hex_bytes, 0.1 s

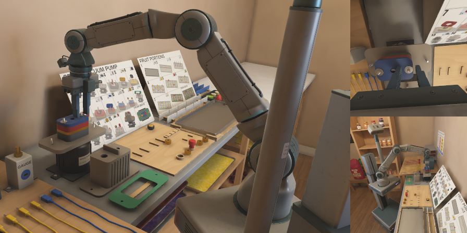R -267 374 958, 0 100 0, 50 0 87, 32. Base. Camera 563, 3 35 93, 100 -9 0

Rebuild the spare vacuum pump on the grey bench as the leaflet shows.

800800800800800800A99800800800
